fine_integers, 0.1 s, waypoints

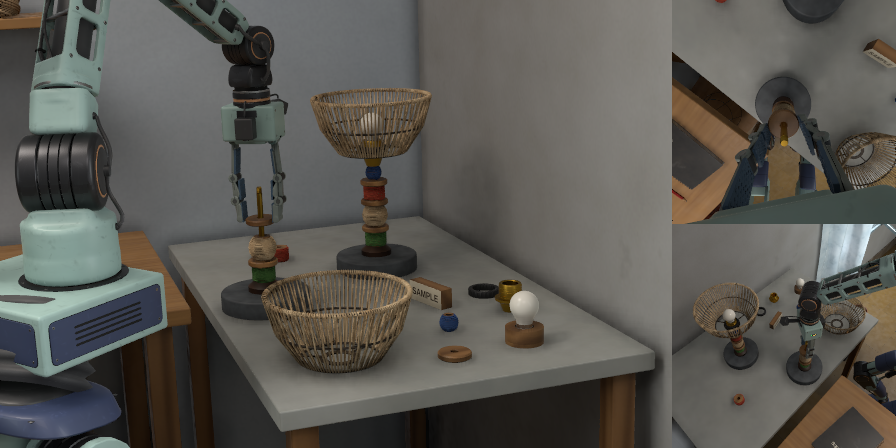R 487 42 918, -1 -1 -100, 35 -94 1, 50. Base. Camera -962 -1171 1350, 79 57 -24, 58 -81 -4
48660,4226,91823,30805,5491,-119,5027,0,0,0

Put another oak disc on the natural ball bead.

48622,4115,89482,30847,5459,-53,4064,24,19,-3
